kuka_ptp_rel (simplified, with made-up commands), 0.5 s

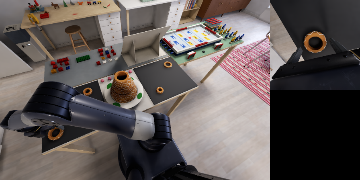R joints -64 59 58 0 62 63, 317 523 42, 0 0 -100, 0 -100 0, 99. Torso joints 482. Base. Camera 5 128 694, 50 -22 -84, -40 -92 0

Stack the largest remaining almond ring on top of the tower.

PTP_REL {A1 0.03, A2 1.17, A3 0.16, A4 0.00, A5 -1.34, A6 -0.03}
